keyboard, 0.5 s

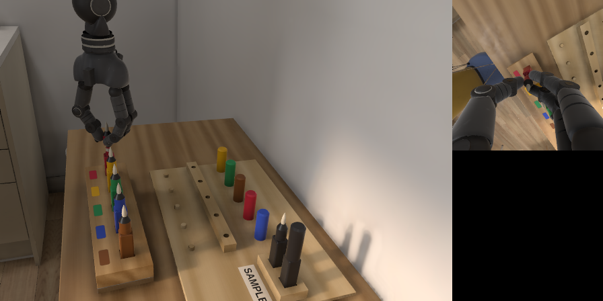R -229 379 746, 0 100 0, 97 0 -25, 7, tips 0 -18 177, 15 12 178, -15 12 177. Camera 517, 3 47 88, 100 -6 0

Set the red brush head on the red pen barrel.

> d1 f22 s1 x4
